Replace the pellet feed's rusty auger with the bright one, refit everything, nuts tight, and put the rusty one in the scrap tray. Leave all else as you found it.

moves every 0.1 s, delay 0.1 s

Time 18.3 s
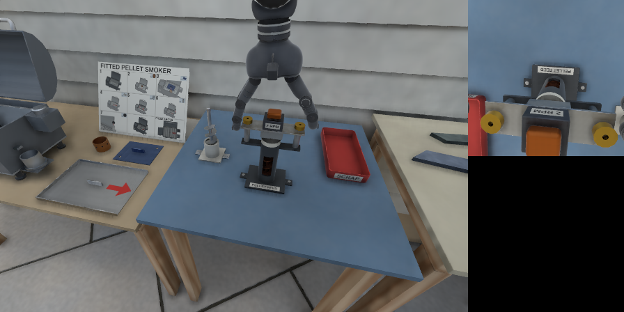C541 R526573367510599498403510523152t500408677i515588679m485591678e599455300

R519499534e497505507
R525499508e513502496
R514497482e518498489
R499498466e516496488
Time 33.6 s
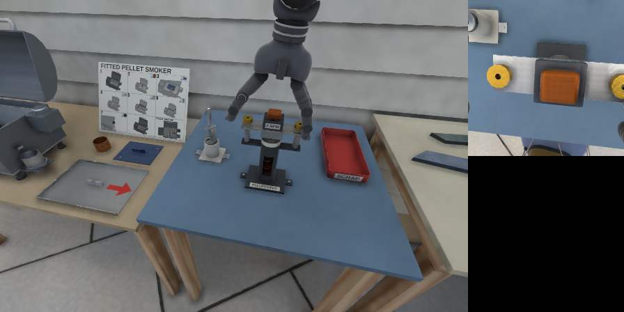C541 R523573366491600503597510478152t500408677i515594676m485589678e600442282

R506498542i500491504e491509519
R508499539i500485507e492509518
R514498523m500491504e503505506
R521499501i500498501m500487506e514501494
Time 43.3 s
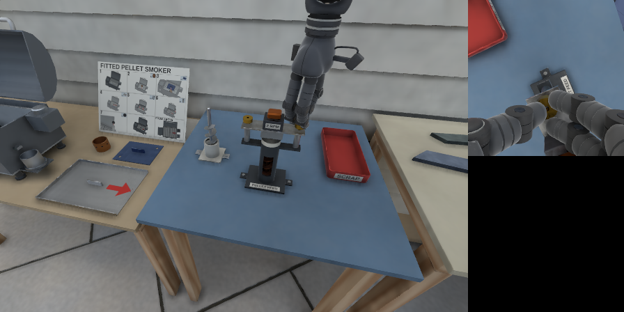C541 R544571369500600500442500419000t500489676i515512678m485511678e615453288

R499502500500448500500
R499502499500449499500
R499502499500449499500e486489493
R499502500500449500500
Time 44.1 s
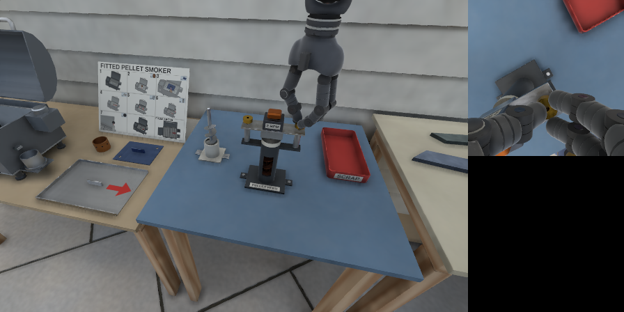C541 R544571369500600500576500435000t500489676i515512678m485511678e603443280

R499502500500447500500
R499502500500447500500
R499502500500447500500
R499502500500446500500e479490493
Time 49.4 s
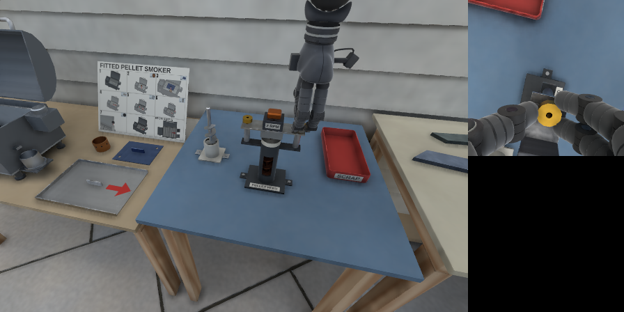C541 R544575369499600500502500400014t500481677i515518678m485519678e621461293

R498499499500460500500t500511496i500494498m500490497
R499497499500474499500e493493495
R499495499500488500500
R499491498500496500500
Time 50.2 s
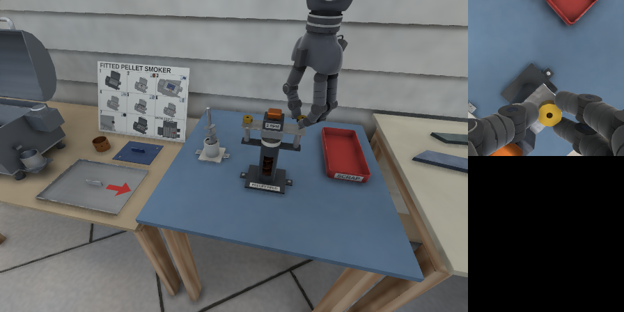C541 R544570369500600500549500413014t500482677i515518678m485519679e617455289

hold
hold
R509496486500508500500
R520495473500516500500
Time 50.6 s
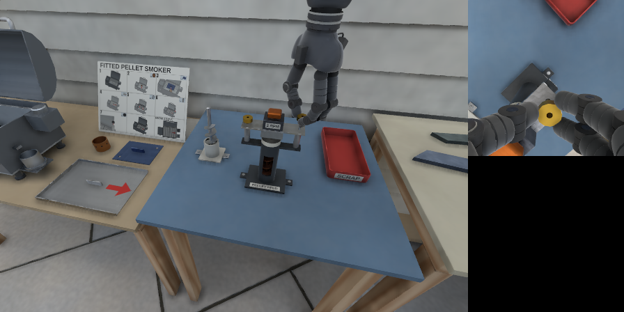C541 R544569369500600500548500412014t500482677i515518678m485519679e617455288

R527504465500520500500e534505477
R526519466500522499500
R522537471500525499500
R517551477499527500500e532531507
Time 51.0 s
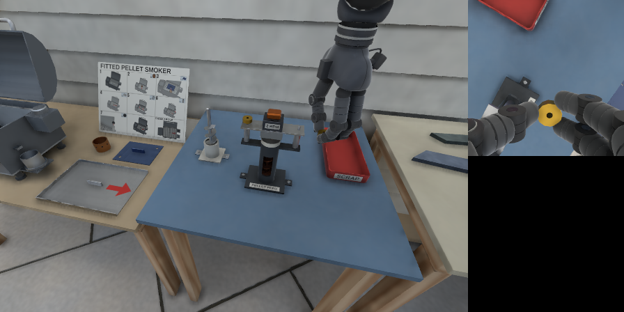C541 R554573357500600501524501403014t500482677i515518678m485519679e630457280

R512558484499528500500e525533516
R508561489500528499500e518535523
R504562492500528500500e515537527
R502560495500528500500e512538528
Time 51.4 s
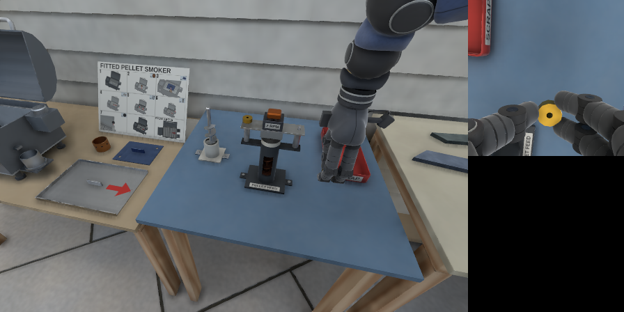C541 R560597349500600500483500401014t500482677i515518678m485519679e640471286

R501552497500524500500e508534526
R500542498500519500500
R499528499501512500500
R499518499
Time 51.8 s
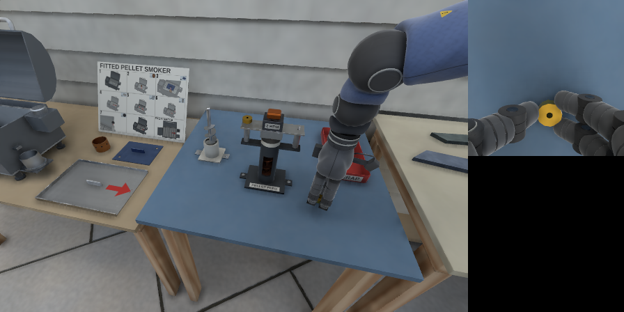C541 R561622347500600500448500415014t500482677i515518678m485519679e644485297

R499507499500501500500
R499501499
hold
hold
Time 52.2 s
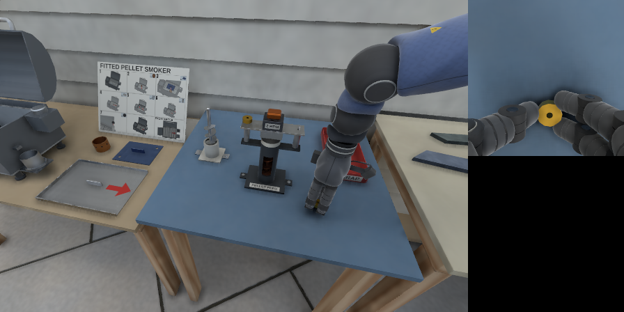C541 R561625347500600500446500416014t500482677i515518678m485519679e644488299

Rt500508497i500495498m500492497
R498500500t500503499i500498499m500497499
Rt500499500i500501500m500501500
Rt500498500i500502500m500502500
Rt500497500i500503500m500503500
Rt500495500i500504500m500505500
Rt500492500i500507500m500506500
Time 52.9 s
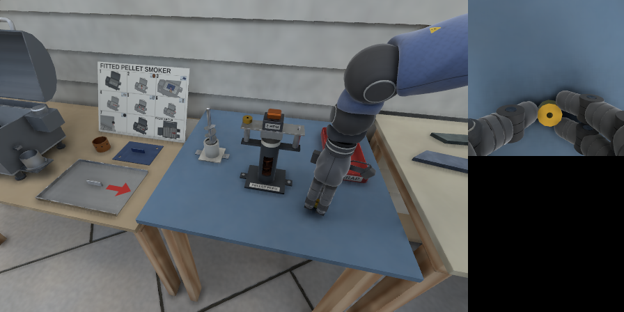C541 R561625347500600500446500416017t500480677i515520678m485520678e644488300

Rt500492500m500506500
Rt500493500i500502500
hold
Rt500499500i500500501m500501500
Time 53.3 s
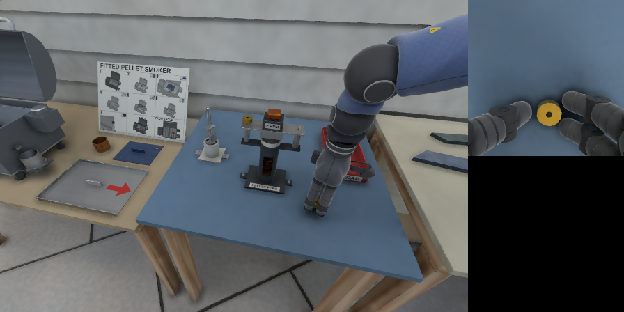C541 R561625347500600500446500416030t500473676i515526678m485525678e644488300

Rt500505499i500498499m500496499
R499497499t500510498i500495499m500493499
R499492499t500511497i500494498m500492498
R499487500t500508498i500494499
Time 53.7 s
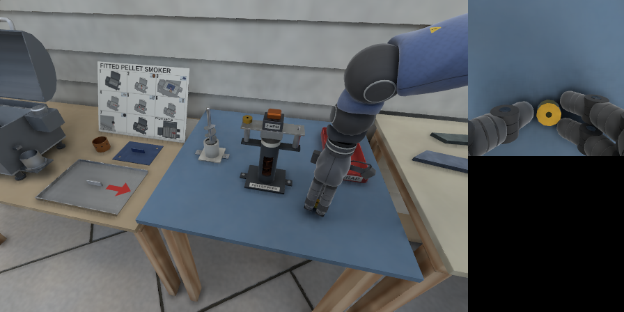C541 R561625347500600500446500416022t500478675i515523677m485521677e644488299

R499486500t500494502i500503501m500504501
R499489500t500492503e500493494
R499494499
R499497499
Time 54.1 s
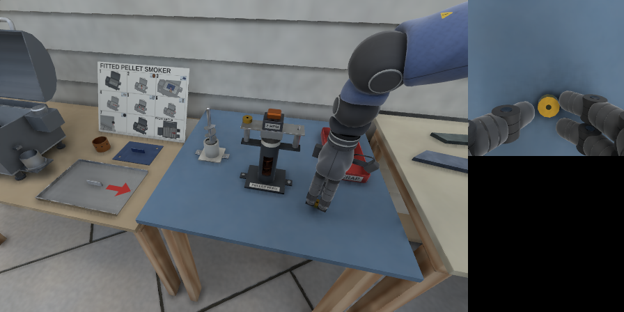C541 R561620347500600500446500416025t500475676i515523678m485523678e644485297

hold
hold
R498480500500507500500t500509500i500492500m500492500
R497459501500514500500t500502500i500499500m500499500
R495443501500519499500t500505498i500497499m500496499e497473477
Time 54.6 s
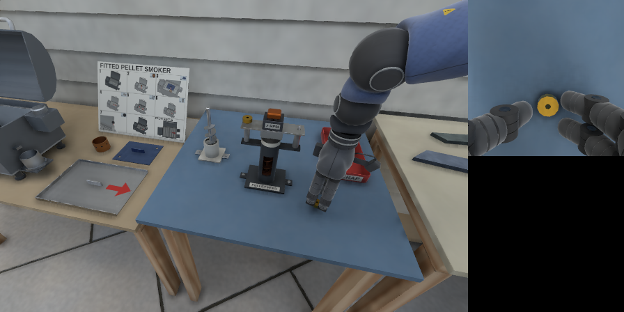C541 R561617347500600500443500418025t500476677i515523678m485523678e644483295

R492438502500522499500t500505500i500495500m500495500e492470477
R487435506500524499500t500504500i500496500m500496500e488470480
R483436509500524500500t500503501m500496501e484473486
R477440513499523500500t500503500i500496500m500496500e478474493
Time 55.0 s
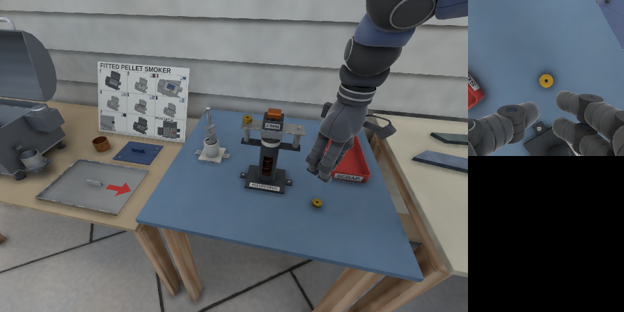C541 R558592349500600501420500439013t500482676i515518678m485517678e641471286

R471444516499523500500t500503499i500498499m500498499e472476500
R463450520500524500500t500502500i500498500m500498500
R457457523500523500500t500502500m500498500e456476510
R451467527500523500500t500505498i500497499m500496499e446474514
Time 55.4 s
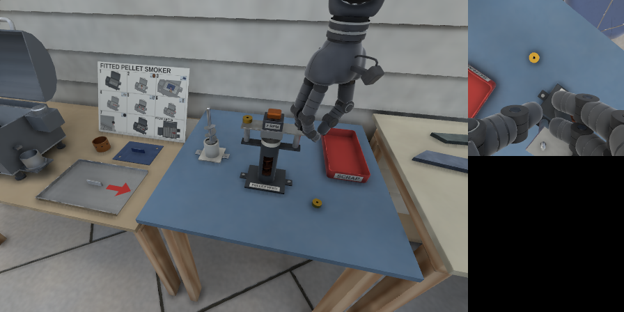C541 R547568356500600500405500470007t500485676i515515677m485514677e630460285

R446476529500523499500t500501500i500500501m500499500e446484522
R444486530500523500500t500499501i500499501e450498532
R447497530500522500500m500502501e457507535
R457511524501520500500i500499500e468514535
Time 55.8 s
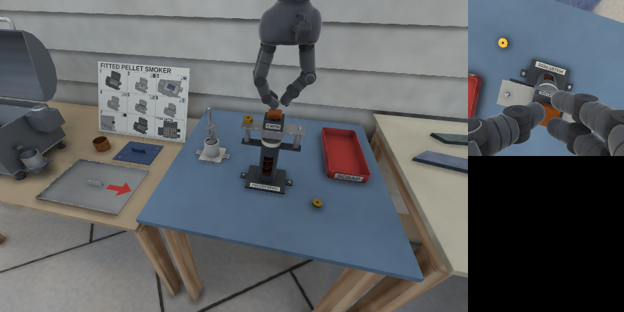C541 R526557368501600500400501503004t500487676i515515678m485512678e607453294

R469524516501517500500t500499500e483520531
R484529508501513501500e496521524
R494525503501509501500
R498514500
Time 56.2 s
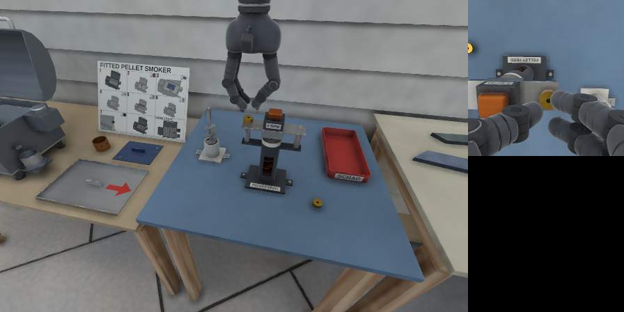C541 R513564375501600499404501527006t500485677i515514678m485513678e597459306

hold
hold
hold
R499504499t500504500i500496500m500496500
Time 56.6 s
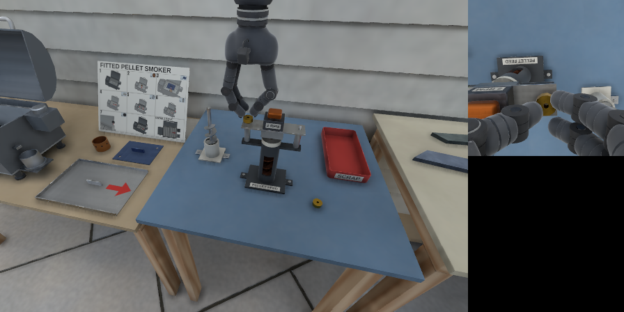C541 R512569376500600500405500532006t500485677i515514678m485513678e598461308

R499508499500497500500t500505500i500495500m500495500
R499507499500480500500t500505500i500495500m500495500
R499503499500461500500t500501500i500499500m500499500e494491494
R500503499500451500500t500504498i500496498m500498499
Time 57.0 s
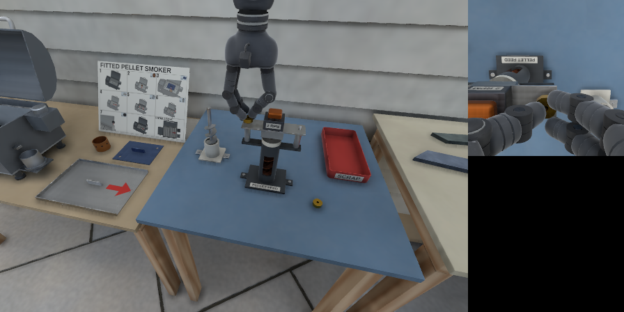C541 R512571376500600500402500522000t500489677i515511679m485509678e598462308

R500503499500450499500t500508496i500493497m500496499
R499502499500449499500t500509495i500492496m500495498e488487490
R499502499499447500500t500509496
R498502499499446500500m500497499e487486489
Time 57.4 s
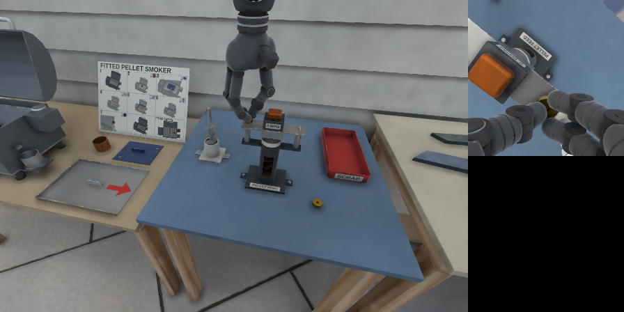C541 R512571376500600501408500461000t500489676i515511678m485507676e594456304

R498501499500446500500
R497501499500446500500e485486488
R498501499500446500500
R498501498500447500500
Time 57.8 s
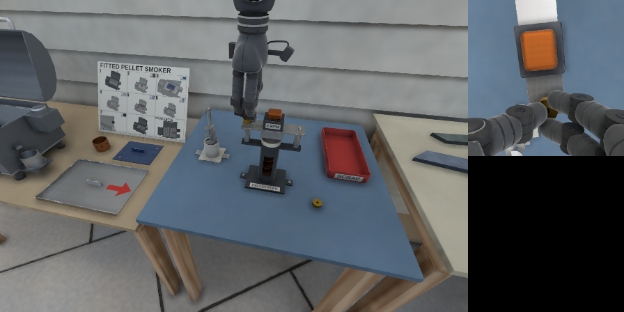C541 R512571376500600500471500404000t500490676i515511678m485504675e588450298

R498501498499446500500e483487488
R498502498499446500500
R498502497500446500500
R498502497500447500500e480488488
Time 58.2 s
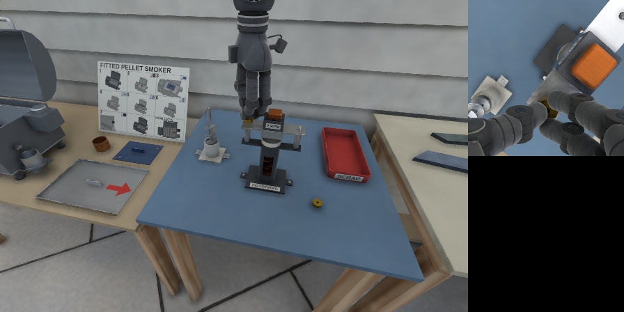C541 R512571376500600500547500412000t500490676i515511678m485504675e581444292

R499502497499446499500
R499502497499446499500
R499502497499446500500
R500502497499447500500e477492489
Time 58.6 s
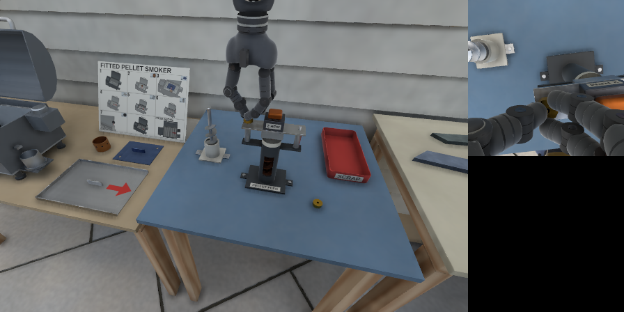C541 R512571376500600501595500469000t500490676i515511678m485504675e573438286

R500502497499447499500
R500502497500446499500
R501502498500446500500
R502502498499448500500
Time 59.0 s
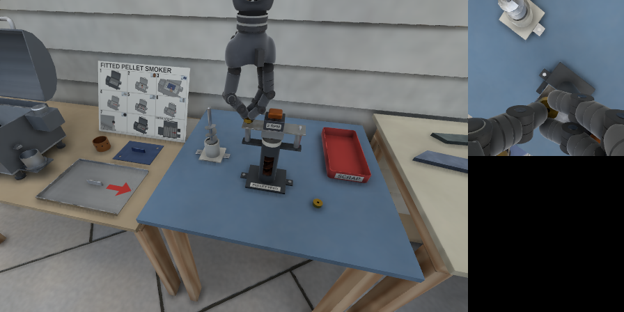C541 R512571376500600501590500544000t500490676i515511678m485504676e564434281

R501502499499451499500e472495492
R501502499500467499500
R501502499500486499500
hold
